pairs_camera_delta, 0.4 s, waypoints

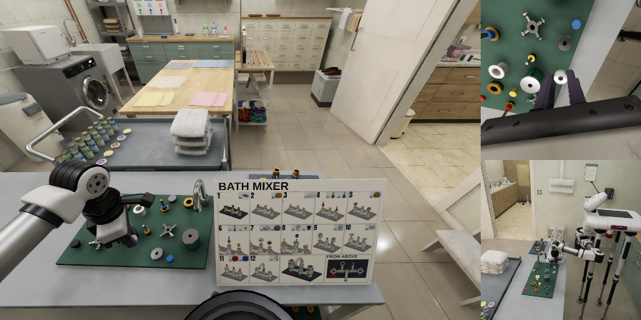R -285 202 483, 0 75 67, 48 58 -65, 21. Base. Camera 1457, 0 -75 -66

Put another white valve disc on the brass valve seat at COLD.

position x=+62 y=-96 z=-18 rotation rx=-0.2 ry=+0.1 rz=-0.1 grip=-6 | base forward=+0 left=+0 turn_left=+0.0
